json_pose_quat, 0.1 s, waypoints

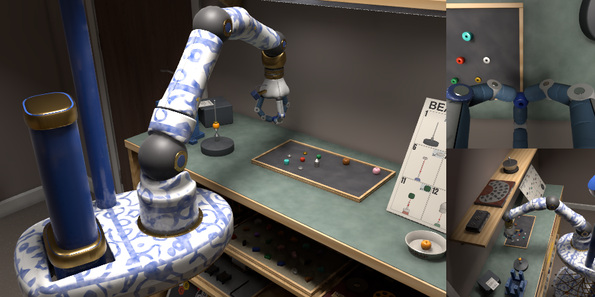R 520 274 104, 1 0 -100, 18 98 0, 13, tips 0 -14 132, 13 7 132, -13 7 132. Base. Camera -231 -987 694, 37 83 -42, 90 -43 -5
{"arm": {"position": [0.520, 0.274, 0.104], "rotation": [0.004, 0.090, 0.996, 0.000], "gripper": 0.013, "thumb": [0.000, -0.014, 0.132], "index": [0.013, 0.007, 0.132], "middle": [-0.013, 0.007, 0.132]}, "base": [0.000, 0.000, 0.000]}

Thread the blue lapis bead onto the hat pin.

{"arm": {"position": [0.486, 0.298, 0.131], "rotation": [0.003, 0.093, 0.996, -0.001], "gripper": 0.000, "thumb": [0.000, -0.008, 0.128], "index": [0.003, 0.002, 0.126], "middle": [-0.003, 0.002, 0.125]}}
